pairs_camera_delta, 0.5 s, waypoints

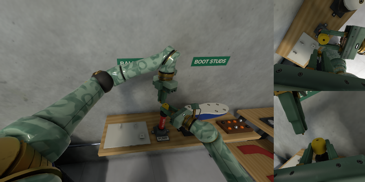R 158 92 513, -58 -38 72, 82 -29 50, 35. L 127 48 473, -1 87 49, 52 42 -74, 13. Head 35 31. Camera 562, 0 -86 -51

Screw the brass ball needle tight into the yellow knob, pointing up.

R: position x=+0 y=+0 z=+0 rotation rx=-0.1 ry=-0.1 rz=+0.0 grip=-10 | L: position x=+34 y=-3 z=+11 rotation rx=+0.5 ry=-3.0 rz=-1.8 grip=-13
